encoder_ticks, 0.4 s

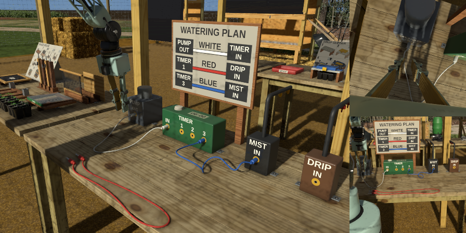R joints 47 45 94 1 31 -3, 637 -650 116, 12 -12 -99, -70 -72 0, 28. Torso joints 147. Base. Camera -683 -699 538, 93 -14 -34, -14 -99 1
2584,2565,3120,2056,2399,2009,28,147,0,0,2048

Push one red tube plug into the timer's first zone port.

2629,2506,3257,2162,2348,1599,28,147,0,0,2048
